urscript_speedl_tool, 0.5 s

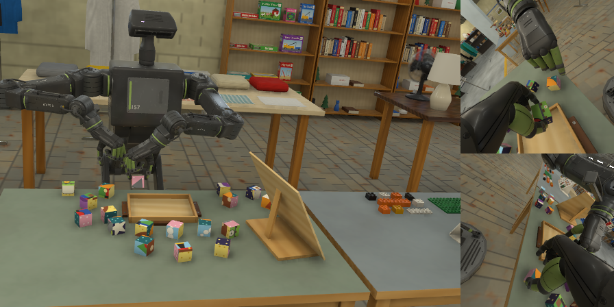R -350 639 1616, -1 100 -1, 100 1 -4, 33, tips 15 14 124, 15 80 125, 6 44 75, -10 40 66, -21 39 60. L -241 641 1531, -1 100 1, 98 1 22, 23, tips 15 -21 125, 15 -73 126, 6 -44 72, -10 -40 64, -21 -39 58. Base. Camera 742, 4 33 94, 99 -11 0

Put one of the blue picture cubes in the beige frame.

speedl(in_tool([0.001, 0.001, 0.000, 0.00, 0.00, 0.00]), a=5) # right
rq_move(167) # right
set_thumb([0.000, 0.000, 0.000]) # right
set_index([0.000, 0.000, 0.000]) # right
set_middle([0.000, 0.000, 0.000]) # right
set_ring([0.000, 0.000, 0.000]) # right
set_little([0.000, 0.000, 0.000]) # right
speedl(in_tool([-0.009, 0.001, 0.005, 0.00, 0.45, 0.00]), a=5) # left
rq_move(235) # left
set_thumb([0.000, -0.003, -0.002]) # left
set_index([0.001, 0.007, -0.001]) # left
set_middle([0.000, 0.000, -0.004]) # left
set_ring([0.000, -0.002, -0.004]) # left
set_little([-0.001, -0.002, -0.005]) # left
set_base([0.000, 0.000, 0.000])
